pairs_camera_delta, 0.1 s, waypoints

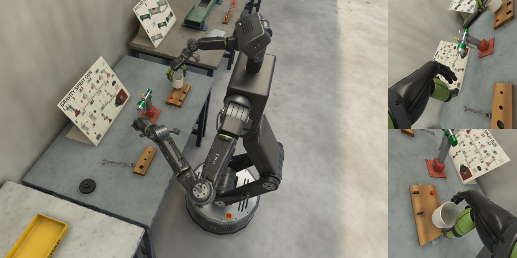R -102 -323 1785, -5 64 77, -89 32 -32, 81, tips 15 -1 124, 24 95 125, 6 95 125, -10 40 66, -22 39 59. L -254 13 1362, -49 44 75, 30 89 -33, 18, tips 15 -30 124, 24 -64 125, 6 -63 125, -10 -40 66, -21 -39 60. Base. Camera 2042, 6 -64 -77

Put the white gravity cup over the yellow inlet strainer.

R: position x=+0 y=+0 z=+0 grip=-14 thumb thumb_x=+0 thumb_y=+8 thumb_z=+0 index index_x=+0 index_y=-6 index_z=+0 middle middle_x=+0 middle_y=-6 middle_z=+0 ring ring_x=+0 ring_y=+0 ring_z=-1 little little_x=+0 little_y=+0 little_z=+0 | L: position x=+1 y=-1 z=+0 grip=+1 thumb thumb_x=+0 thumb_y=+0 thumb_z=+0 index index_x=+0 index_y=+0 index_z=+0 middle middle_x=+0 middle_y=-1 middle_z=+0 ring ring_x=+0 ring_y=-1 ring_z=-1 little little_x=+0 little_y=+0 little_z=+0
